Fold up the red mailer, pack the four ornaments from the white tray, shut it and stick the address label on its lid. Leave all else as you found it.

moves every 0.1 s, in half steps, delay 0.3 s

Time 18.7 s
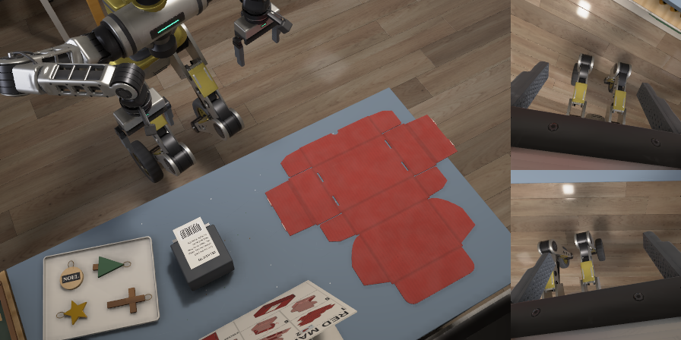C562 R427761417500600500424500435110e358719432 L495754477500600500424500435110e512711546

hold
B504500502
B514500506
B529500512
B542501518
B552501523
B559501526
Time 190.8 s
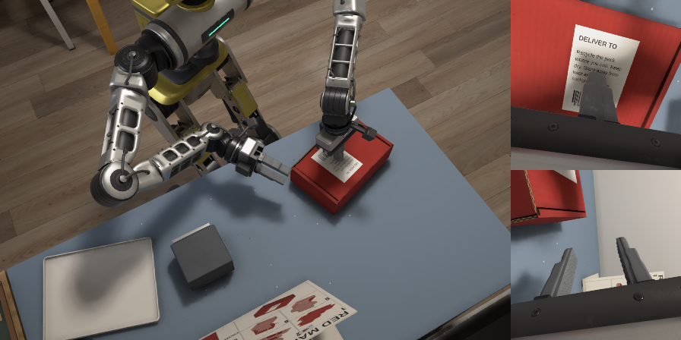C562 R512777395588520456518402491050e417737371 L545785414513598488431500427000e548704487

hold
hold
L500500500
L500488500
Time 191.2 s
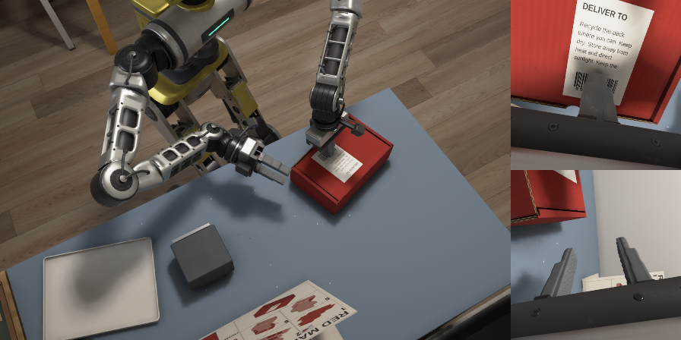C562 R512777395588520456518402491050e417737371 L541789418513598488431500427000e548702487

L500476500
L500478500
L500490500500500500540
L500498500500500500540
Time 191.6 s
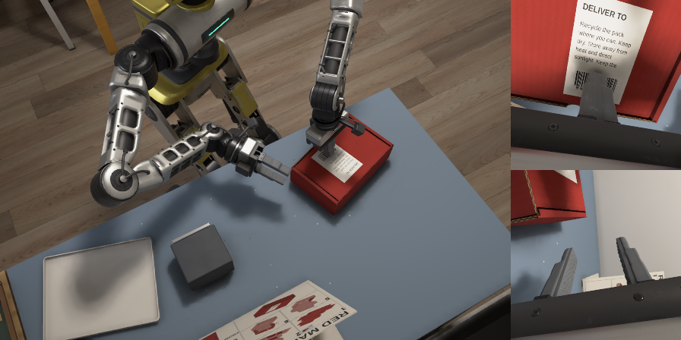C562 R512777395588520456518402491050e417737371 L541787418513598488431500427000e548702488

L500500500500500500531
hold
L500504500
L500516500
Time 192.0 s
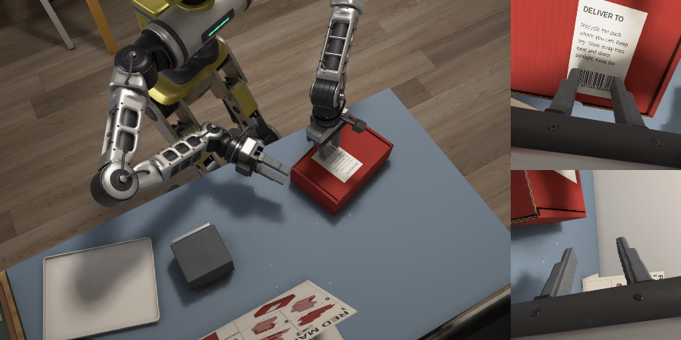C562 R512777395588520456518402491050e417737371 L541785418513598488431500427040e548701489

L501528498
L501522498
L502508501
hold
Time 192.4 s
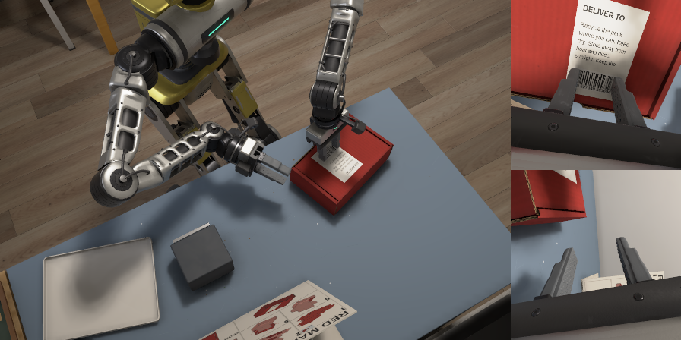C562 R512777395588520456518402491050e417737371 L541787418513598488431500427040e548701488

L502500501
L502488499
L508476492
L528478474e494502492
L545492458e493520479
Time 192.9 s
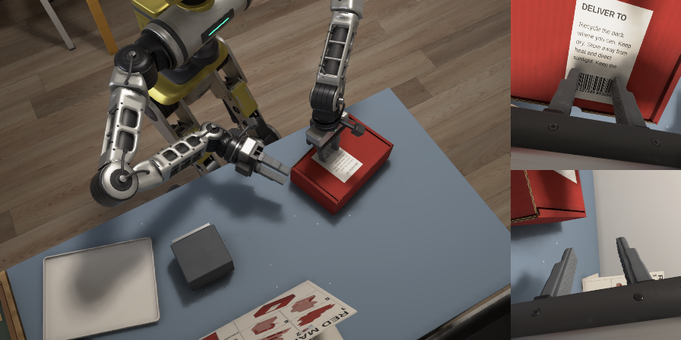C562 R512777395588520456518402491050e417737371 L541788418513598488431500427041e549703488

L534514468
L511528489
L500522500
L500508500
